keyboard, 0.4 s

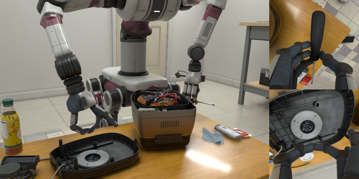R -146 368 806, 30 95 -8, 86 -24 46, 0, tips 0 -9 129, 23 82 143, 0 4 131, -23 83 143. L 287 373 1202, -1 100 0, 59 1 80, 15, tips 0 18 144, 23 -16 146, 0 -15 145, -23 -6 146. Camera 477, 0 26 97, 100 -1 0

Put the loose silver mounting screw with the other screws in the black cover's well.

R> d3 f38 s2 L> d1 f38 x15 index 0 1 -1 ring 0 -1 1
